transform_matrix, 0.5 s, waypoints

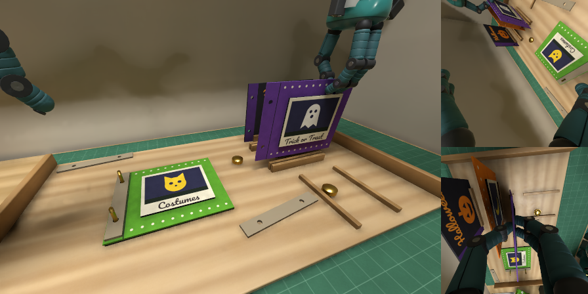R 451 -334 179, -3 3 -100, -100 2 3, 0, tips 0 -9 144, 12 5 146, -12 5 146. L 446 16 268, 45 -64 -62, -35 51 -78, 126, tips 0 102 126, 12 -101 129, -12 -101 129. Base. Head -19 30. Camera 193 -29 246, 82 -28 -50, -32 -95 0
right matrix: -0.019 -0.999 -0.025 0.451 -0.999 0.019 0.027 -0.334 -0.026 0.026 -0.999 0.179; gripper: 0.000; thumb: 0.000 -0.009 0.144; index: 0.012 0.005 0.146; middle: -0.012 0.005 0.146
left matrix: -0.820 -0.355 0.449 0.446 -0.572 0.511 -0.641 0.016 -0.002 -0.783 -0.622 0.268; gripper: 0.126; thumb: 0.000 0.102 0.126; index: 0.012 -0.101 0.129; middle: -0.012 -0.101 0.129
base: 0.000 0.000 0.000
head: -0.324 0.525

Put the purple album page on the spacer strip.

right matrix: -0.484 -0.841 -0.243 0.450 -0.858 0.402 0.319 -0.214 -0.171 0.363 -0.916 0.233; thumb: 0.000 0.016 0.130; index: 0.012 -0.014 0.136; middle: -0.012 -0.013 0.136
left matrix: -0.820 -0.355 0.449 0.447 -0.572 0.511 -0.642 0.017 -0.001 -0.783 -0.622 0.268; index: 0.012 -0.102 0.128; middle: -0.012 -0.102 0.128
